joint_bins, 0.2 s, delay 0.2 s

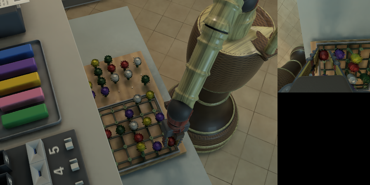R joints -30 27 29 84 0 40 -50, 562 306 88, -1 0 -100, 98 -18 -1, 33. Torso joints 256. Camera 941 637 1272, -28 -43 -86, -86 51 2

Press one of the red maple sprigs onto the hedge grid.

128 131 129 127 128 126 128 48 128
